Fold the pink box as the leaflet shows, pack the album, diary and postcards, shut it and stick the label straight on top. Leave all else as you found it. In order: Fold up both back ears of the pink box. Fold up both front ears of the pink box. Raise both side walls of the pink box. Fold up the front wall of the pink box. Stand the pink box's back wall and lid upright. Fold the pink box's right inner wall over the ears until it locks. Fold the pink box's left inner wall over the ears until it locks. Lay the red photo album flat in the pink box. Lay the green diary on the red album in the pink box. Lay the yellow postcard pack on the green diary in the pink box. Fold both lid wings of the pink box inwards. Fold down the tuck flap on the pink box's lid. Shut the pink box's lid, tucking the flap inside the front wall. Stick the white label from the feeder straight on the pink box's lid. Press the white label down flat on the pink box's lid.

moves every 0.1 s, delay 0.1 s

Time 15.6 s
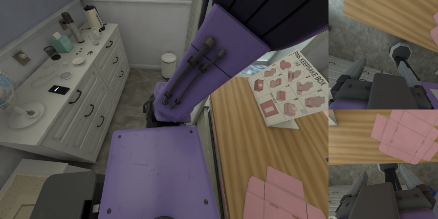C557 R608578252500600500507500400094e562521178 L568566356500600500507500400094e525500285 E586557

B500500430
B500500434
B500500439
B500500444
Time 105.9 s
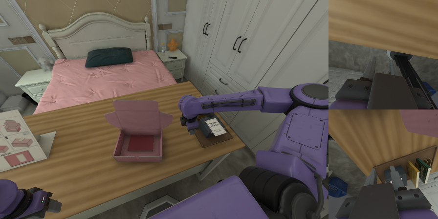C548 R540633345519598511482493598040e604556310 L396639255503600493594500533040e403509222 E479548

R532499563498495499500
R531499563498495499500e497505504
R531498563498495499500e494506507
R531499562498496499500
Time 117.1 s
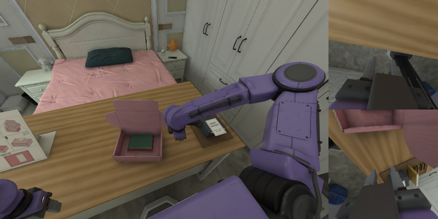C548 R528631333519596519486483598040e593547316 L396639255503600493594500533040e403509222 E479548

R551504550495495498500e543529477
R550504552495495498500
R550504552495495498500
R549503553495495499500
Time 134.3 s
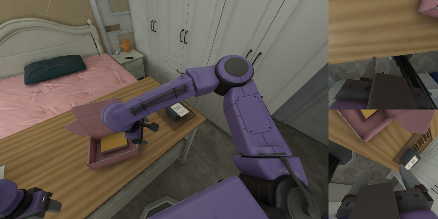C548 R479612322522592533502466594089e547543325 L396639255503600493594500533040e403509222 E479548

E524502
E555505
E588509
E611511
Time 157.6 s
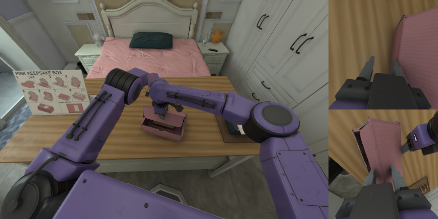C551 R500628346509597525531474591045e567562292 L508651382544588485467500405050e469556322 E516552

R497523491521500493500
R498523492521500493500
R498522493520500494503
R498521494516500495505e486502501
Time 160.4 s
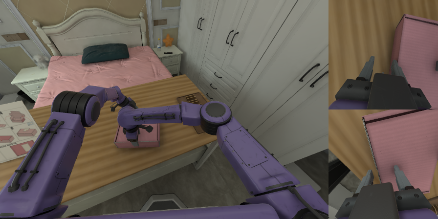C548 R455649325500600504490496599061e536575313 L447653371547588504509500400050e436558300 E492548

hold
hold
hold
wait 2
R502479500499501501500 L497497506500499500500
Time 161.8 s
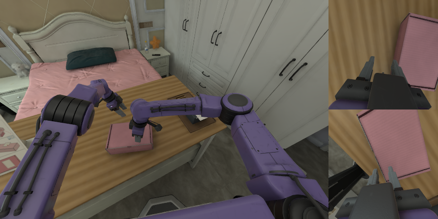C548 R471637327473596494514511598030e566572318 L436640374531595504512500401050e441554298 E491548

R539500509491516516500e565516487
R540500509491516516500e565518481
R540500509491516516500e560518477
R540502509491516515500e557517473 L500499500
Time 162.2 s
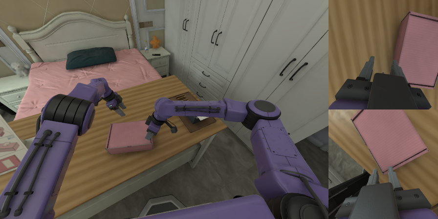C548 R483637330456590491527522594030e587578313 L436639374530595504512500401050e441554298 E491548

R539504510491516515500
R538506510491516516500
R538506511491516516500
R539507512491516516500
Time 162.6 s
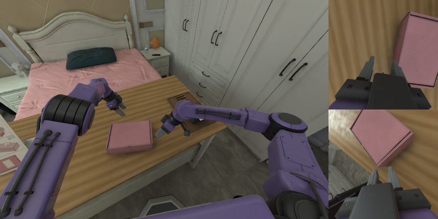C548 R496638333440579492538537584030e604582302 L436640374531595504512500401050e441554298 E491548

R539506512491516516500
R539506513491517516500
R539506513491517516500
R540505513491517516500e526505465
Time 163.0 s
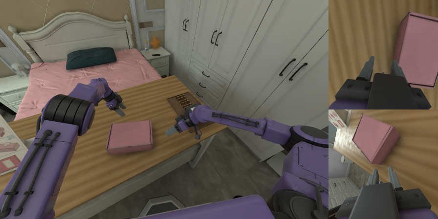C548 R508640337425566498545553572030e616584290 L436639374531595504512500401050e441554298 E491548

R541504513492516516500e523504466
R541503513492516516500e520502468
R541503513492516516500e517500471
R541503513491516516500e514499474
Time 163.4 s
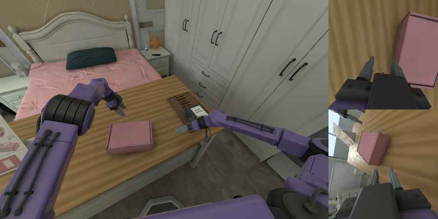C548 R523641342414550508546570555030e623585280 L436639374531595504512500401050e441554298 E491548

R541503513491516516500e512499476
R541502513491516516500
R542502514492516516500
R542502514492516516500
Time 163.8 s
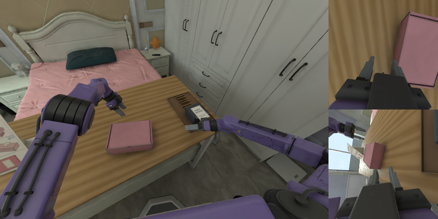C548 R535642346409537518541581542030e626584272 L436639374531595504512500401050e441554298 E491548

R543502514492517516500
R542502514491517516500
R543502514491517516500
R543502514492516516500
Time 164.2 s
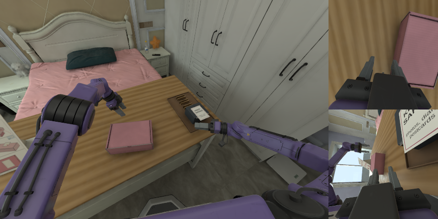C548 R551643351409521535531592524030e628583268 L436639374531595504512500401050e441554298 E491548

R544503514492516516500
R544503515492516516500
R544503515491517516500
R544503514491517516500
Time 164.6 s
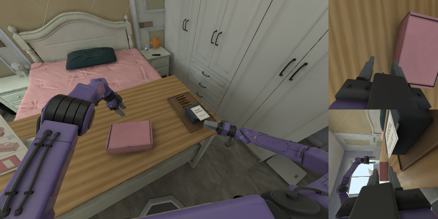C548 R566644356414509550517598510030e628583267 L436639374531595504512500401050e441554298 E491548

R542504515492516516500
R529509519493514514500
R514513524494512512500
R503512520
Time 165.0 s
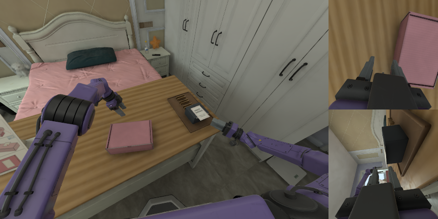C548 R575646361421501561503600502030e627586268 L436639374530595504512500401050e441554298 E491548

hold
hold
hold
hold
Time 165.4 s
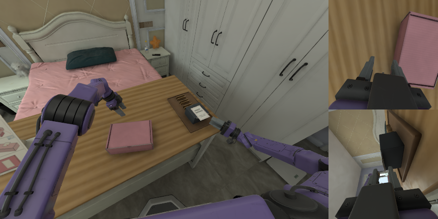C548 R575648364423500564500600500030e626589269 L436639374530595504512500401050e441554298 E491548

hold
hold
R499500501 L499501500
hold
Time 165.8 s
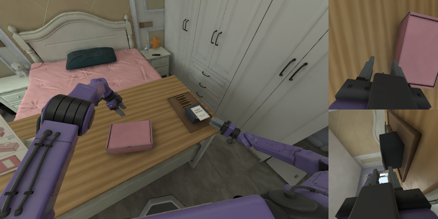C548 R575648364423500564500600500030e626589269 L436640374531595504512500401050e441554298 E491548

hold
hold
R493500504e498507501 L507493499499499506500
R487500509 L513487499498498511500
R482500512 L514486499498499511500
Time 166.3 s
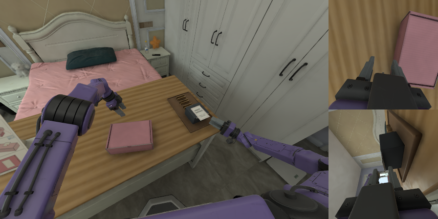C548 R574648365423500564500600500030e626591270 L437639374528596504513500401050e445553298 E491548

R483500513
R484500512
R486500510
hold
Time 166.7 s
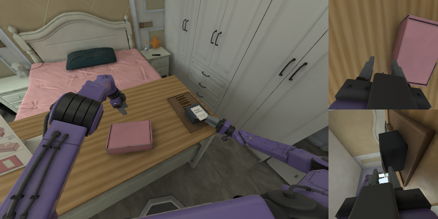C548 R568648369423500564500600500030e624593272 L439636374520598502513500401050e448552297 E491548

R496500502
R500500500
hold
R500499500500500500470
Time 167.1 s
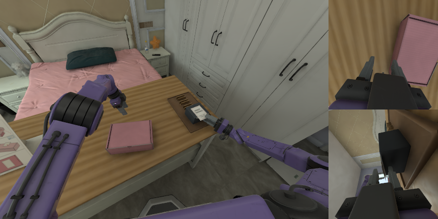C548 R567648370423500564500600500030e623594272 L439636374520598502513500401050e448552297 E491548

hold
hold
hold
hold
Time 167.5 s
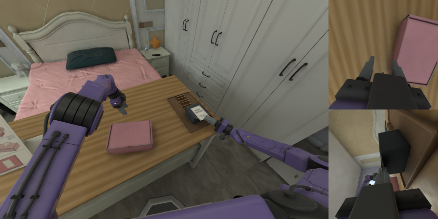C548 R567648370423500564500600500000e624593272 L439636374520598502513500401050e448552297 E491548

hold
hold
R500498499
R500495498
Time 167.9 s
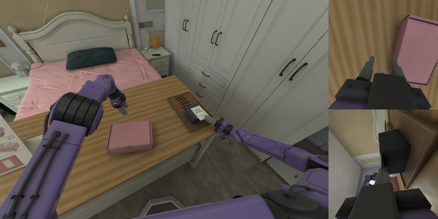C548 R567648370423500563500600500000e624593272 L439636374520598502513500401050e448552297 E491548

R501488496
R500481494500501500500
R494471493
R483465493500502500500
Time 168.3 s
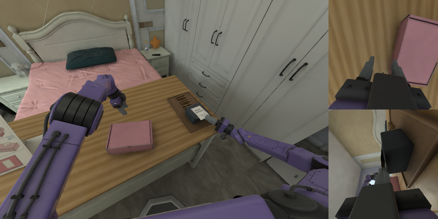C548 R567643368423500564500600500000e626589270 L439636374520598502513500401050e448552297 E491548

R467468494499504500500
R454476493498505500500
R445483492498505500500
R443485491498506499500
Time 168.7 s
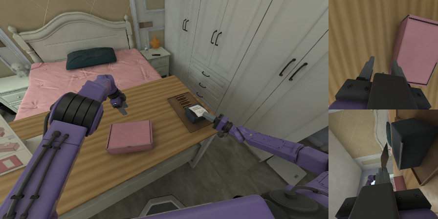C548 R556634367426501567500600499000e627585268 L439636374520598502513500401050e448552297 E491548

R442486491498506499500
R442487491498506499500e493520505
R441487490498505499500
R442487491498506499500
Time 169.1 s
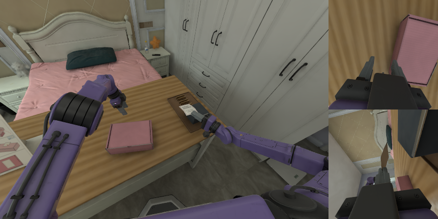C548 R535629364432503573501600496000e626591270 L439636374520598502513500401050e448552297 E491548

R442486491498506499500
R445487492498506499500
R460491493
hold
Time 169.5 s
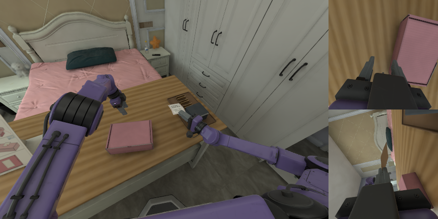C548 R519625362436505577500600494000e620599276 L439636374520598502513500401050e448552297 E491548

hold
hold
hold
hold
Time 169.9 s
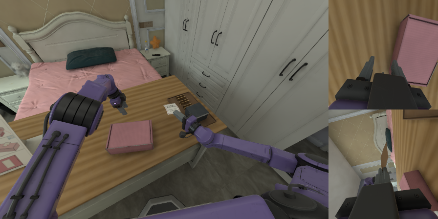C548 R515624361437505577501600494000e619599276 L439636374520598502513500401050e448552297 E491548

B500500495
B500500481
B500500462
R503500500 L503499500 B500500450
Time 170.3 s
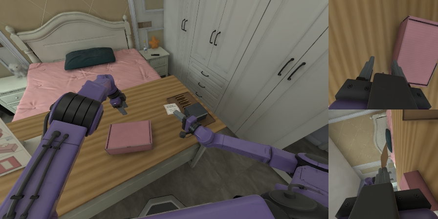C548 R516624361437506577501600494000e620599276 L440636374521598502513500401050e449552297 E491548

B500500451
B500500464
B498500485
R495500500 L496501499 B489500506
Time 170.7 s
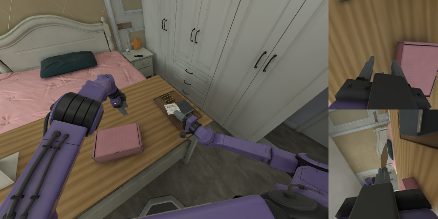C548 R515624361437505577501600494000e619599276 L439636374520598502513500401050e448552297 E491548

B473499522
B459499531
R500496493 L499495493 B452499534
B455499532
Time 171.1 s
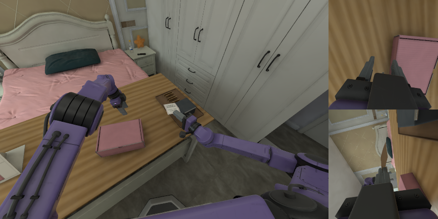C548 R515624361437506577501600494000e620600276 L440636374520598502513499401050e449552297 E491548

B466499525
B484500512
L501505508
R501504507
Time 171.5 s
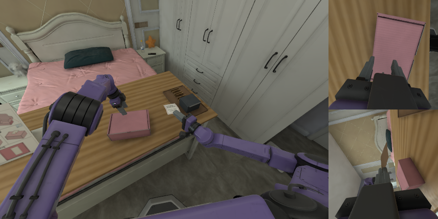C548 R515624362437505578501600494000e619600278 L439635375520598503513500401050e449552299 E491548

L501502502
hold
hold
hold
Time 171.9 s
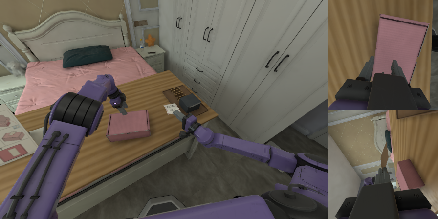C548 R515624361437505577501600494000e619599277 L439636374520598502513500401050e448552297 E491548

L500501502
hold
hold
hold
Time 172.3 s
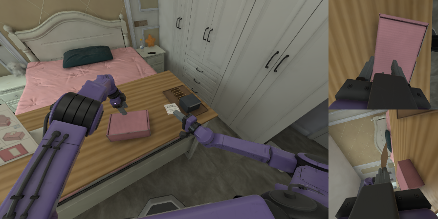C548 R515625361437506577501600494000e619599276 L439636374520598502513499401050e448552297 E491548

hold
L501501501
L504503504502502499500
L508504506505503497500
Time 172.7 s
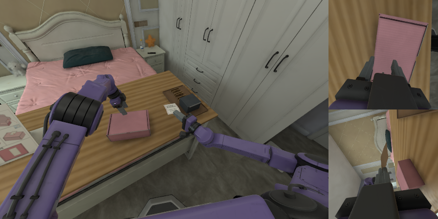C548 R515624361437506577501600494000e619599276 L440636374520598502513500401050e448552297 E491548

L513506510508505495500
L519508514511507493500
L524509518514508492500
L529510523518509491500
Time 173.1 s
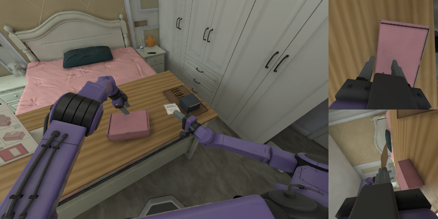C548 R515624361437505577501600494000e619599277 L444638378526596510507508401050e448553297 E491548

L533508526521508491500e494498500
L536506529524507492500e492498501
L538502532526505493500
L537499533528503494500
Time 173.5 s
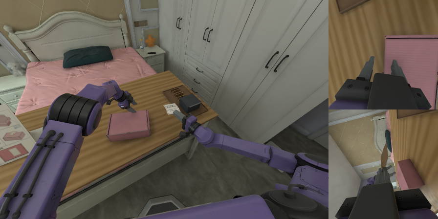C548 R515624361437506577501600494000e619599276 L455641386537588528500530405050e446553298 E491548

L536496534528500496500
L533492532527496498500
L529490529525492501500
L524489523521489504500
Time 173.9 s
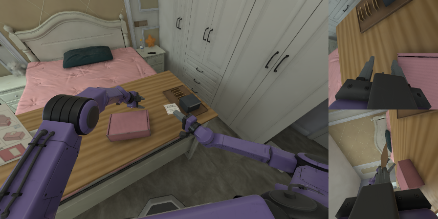C548 R515625361437506577501600494000e619599276 L468639398540572556503561421050e444552298 E491548

L519490516516487507500
L515490508511485510500e486497500
L508489503505483512500e483498500
L497482501500481513500e484496499
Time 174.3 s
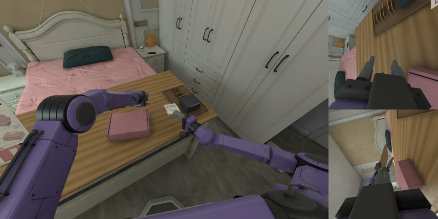C548 R515624361437506577501600494000e619599276 L473637402526565571507572431050e440551298 E491548

L483474501495479513500e486495499
L469467500490477512500e488493498
L459462498487476510500e488492497
L455460492483477508500e488492497
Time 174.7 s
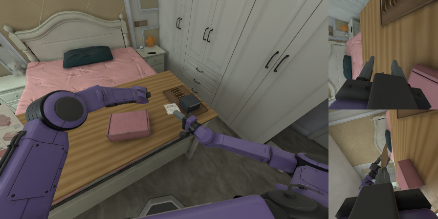C548 R515624361437505577501600494000e619599276 L465626403496572569516569429050e436549297 E491548

L458461484480480505500e487493498
L464462477477484503500
L471464471475489500500
L479465467474494498500
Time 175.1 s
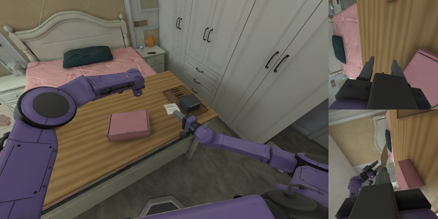C548 R515624361437506577501600494000e619600276 L454615398481584551527554420050e431546296 E491548

L484465466474498496500
L489465466476502494500
L491466468478505493500
L493468470481507493500e490498498
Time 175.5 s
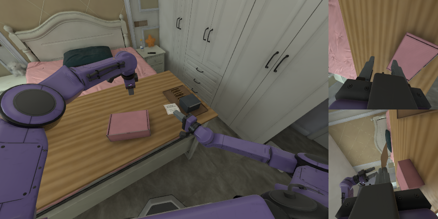C548 R515625361437506577501600494000e619600276 L449603385486597522530525408050e428544294 E491548

L494470473483508493500
L494473476486508493500
L495477480488508494500
L495481484491507495500
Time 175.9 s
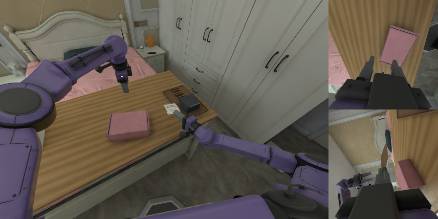C548 R515625361437506577501600494000e619600276 L448593377496600506522507403050e425543293 E491548

L496486489493506496500
L497490493496504497500
hold
L499498498
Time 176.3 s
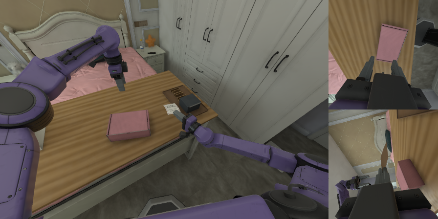C548 R515625361437506577501600494000e619600276 L447589374500600501516501401050e425542293 E491548

hold
hold
hold
R485516503500501500500 L500519500500500500460
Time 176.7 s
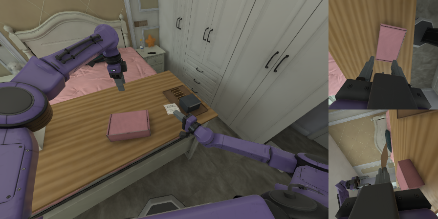C548 R515625361437505577501600494000e619600276 L447589374500600500516500401047e424542293 E491548

R468530505499502500500 L500538500500500500460
R450534502499503500500 L499555500500500500468
R439525497499503499500e456532529 L499561501
R433514490499503499500e454523533 L499561500500500500500
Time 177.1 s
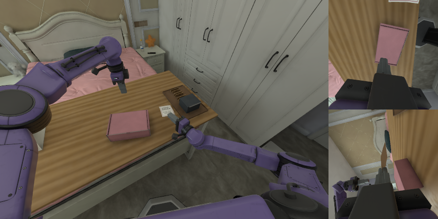C548 R503634362439506579501600493000e609610282 L447604374500600500516500401000e421546293 E491548

R432507486 L500560499
R432504484499502499500 L500559499e494526506
R432503484499502499500 L500557500
R431503484499502499500 L500541500
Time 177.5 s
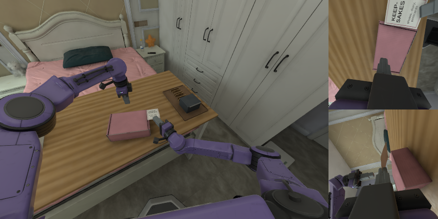C548 R480636358441507581501600492000e592617292 L447623374500600500516500401000e419554296 E491548

R431502485499502500500e437523508 L500522500
R431503484499502500500e434521503
R436502484499502500500e436518499
R454501488499502500500
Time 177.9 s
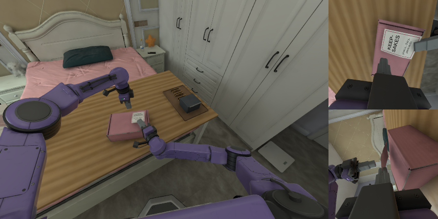C548 R458637353443508582501600491000e571624294 L447629374500600500516500401000e419556296 E491548

L500500500
hold
hold
R501500500
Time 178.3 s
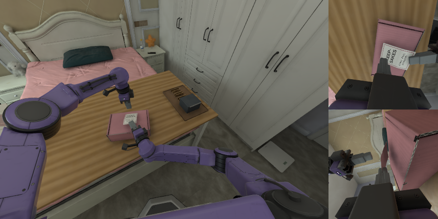C548 R451637352444508583501600491000e565625294 L447629374500600500516500401000e419556296 E491548

hold
R499505500498500499500 L499503500
R500513501496500499500 L500510500
R501518502494500499500 L500516500
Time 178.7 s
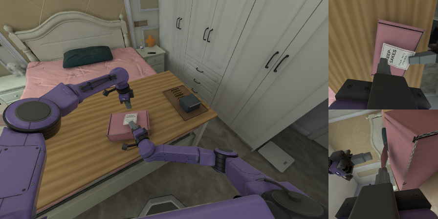C548 R451638352444510582502599489000e565625294 L447630374500600500516500401000e419557296 E491548

R501518501495500499500 L501519499
R501514501 L501519500
R500510500 L501519499500501500500
R500507500 L500517500
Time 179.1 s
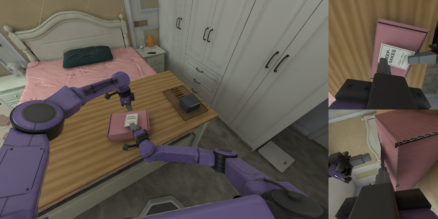C548 R452643352444514582502599485000e564626293 L447636374500600500516500401000e420560297 E491548

hold
hold
hold
hold
